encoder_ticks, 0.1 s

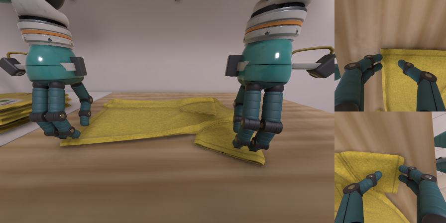R joints 101 67 -71 134 89 -86 -72, 366 -140 35, -3 1 -100, -95 32 3, 36, tips 0 -27 145, 12 26 147, -12 26 147. L joints 96 76 -68 129 -90 86 81, 397 194 34, -3 0 -100, 100 8 -3, 33, tips 0 25 145, 12 -25 146, -12 -25 147. Torso joints 372. Base. Head 0 22. Camera 186 0 152, 93 0 -38, 0 -100 0
3196,2811,1237,3568,3063,1069,1230,36,0,-27,145,12,26,147,-12,26,147,3145,2908,1272,3520,1025,3021,2969,33,0,25,145,12,-25,146,-12,-25,147,372,0,0,2048,2048,2299

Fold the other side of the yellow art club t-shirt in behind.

3190,2811,1234,3566,3055,1072,1226,37,0,-28,145,12,26,147,-12,26,147,3139,2907,1270,3517,1019,3017,2965,33,0,25,145,12,-25,147,-12,-25,147,372,0,0,2048,2047,2301
